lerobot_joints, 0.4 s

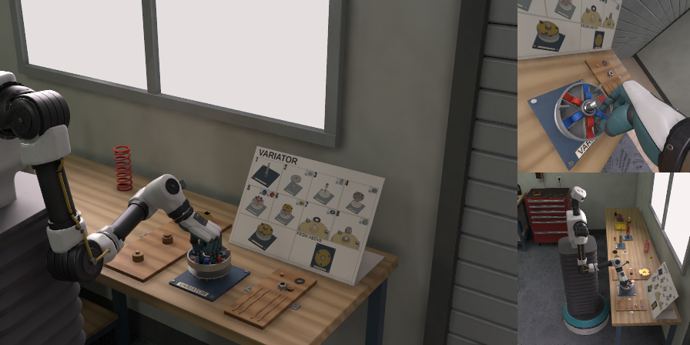R joints -7 11 107 -24 -88 72, 346 -382 85, 0 0 -100, 33 -94 0, 7, tips 15 31 124, 16 60 125, 7 44 63, -10 43 56, -22 42 51. Torso joints 439. Base. Camera -1043 -1230 1028, 82 41 -40, 45 -89 0
{"j1.pos": -7.5, "j2.pos": 11.5, "j3.pos": 106.9, "j4.pos": -24.1, "j5.pos": -88.0, "j6.pos": 71.9, "grip.pos": 7, "thumb_x.pos": 15.4, "thumb_y.pos": 30.5, "thumb_z.pos": 123.9, "index_x.pos": 16.4, "index_y.pos": 60.2, "index_z.pos": 125.4, "middle_x.pos": 6.8, "middle_y.pos": 44.4, "middle_z.pos": 63.0, "ring_x.pos": -10.1, "ring_y.pos": 43.3, "ring_z.pos": 55.8, "little_x.pos": -21.9, "little_y.pos": 41.9, "little_z.pos": 51.1, "t1.pos": 439.4, "forward.pos": 0.0, "left.pos": 0.0, "turn_left.pos": 0.0}

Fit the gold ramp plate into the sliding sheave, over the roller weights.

{"j1.pos": -6.2, "j2.pos": 12.9, "j3.pos": 112.8, "j4.pos": -22.7, "j5.pos": -94.6, "j6.pos": 69.2, "grip.pos": 9, "thumb_x.pos": 15.4, "thumb_y.pos": 30.0, "thumb_z.pos": 124.9, "index_x.pos": 15.5, "index_y.pos": 64.2, "index_z.pos": 125.4, "middle_x.pos": 6.8, "middle_y.pos": 43.7, "middle_z.pos": 69.6, "ring_x.pos": -10.0, "ring_y.pos": 41.3, "ring_z.pos": 61.4, "little_x.pos": -21.5, "little_y.pos": 39.5, "little_z.pos": 55.7, "t1.pos": 439.4, "forward.pos": 0.0, "left.pos": -0.1, "turn_left.pos": 0.0}
